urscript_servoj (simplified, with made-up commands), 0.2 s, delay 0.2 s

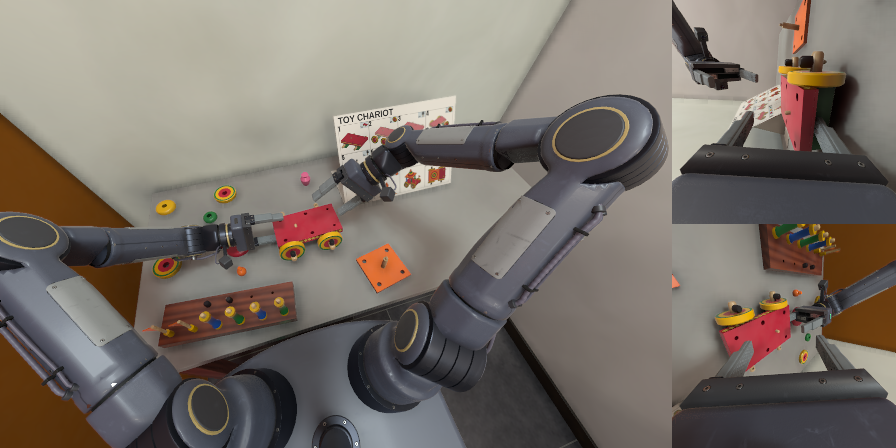R joints 35 25 32 106 22 55 -15, 436 -127 169, 3 77 -64, 4 63 77, 90. L joints 20 56 14 100 59 60 -58, 467 16 77, 0 -99 -16, -1 16 -99, 86. Torso joints 487. Base. Camera 41 -21 670, 54 -17 -82, -29 -96 0
right: servoj([0.6047, 0.4344, 0.5626, 1.8510, 0.3756, 0.9628, -0.2637])
right: rq_move(45)
left: servoj([0.3468, 0.9748, 0.2378, 1.7393, 1.0372, 1.0440, -1.0093])
left: rq_move(56)
set_torso([0.487])
set_base([0.000, 0.000, 0.0000])

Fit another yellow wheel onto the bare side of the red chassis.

right: servoj([0.8102, 0.8226, 0.5581, 1.5907, 0.4961, 1.2378, -0.5199])
left: servoj([0.3657, 0.9601, 0.2272, 1.7391, 1.0170, 1.0639, -1.0126])
set_base([0.000, 0.000, -0.0007])
